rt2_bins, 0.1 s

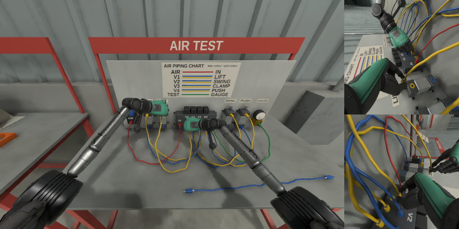R 661 -99 944, 77 1 -64, -1 100 0, 2, tips 15 35 124, 16 58 125, 6 45 63, -10 43 56, -22 42 51. L 661 54 1044, 76 -1 -65, 1 100 -1, 3, tips 15 -33 124, 16 -57 126, 6 -45 63, -11 -43 56, -22 -42 51. Base. Head 0 30. Camera 116 0 1394, 84 0 -54, 0 -100 0

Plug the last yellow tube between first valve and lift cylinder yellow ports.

0 128 128 128 128 128 128 254 128 128 128 128 128 128 128 128 128 128 128 128 128 128 128 128 128 128 128 128 128 255 128 128 128 128 128 128 128 128 128 128 128 128 128 128 128 128 128 128 128 128
